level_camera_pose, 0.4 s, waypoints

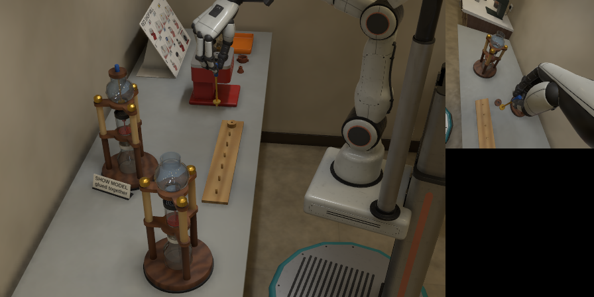R -23 780 1500, 0 100 3, -77 1 -64, 3, tips 22 55 176, 33 81 178, 9 78 177, -14 60 80, -31 60 72. Base. Camera 1244, 0 59 81, 100 1 0
R494695625500600503423501436003t500500500i500500500m500500500r500500500l500500500 B500500500

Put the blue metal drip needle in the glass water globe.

R486679592499600502423500436000t501509497i499495498m500496498l501500500
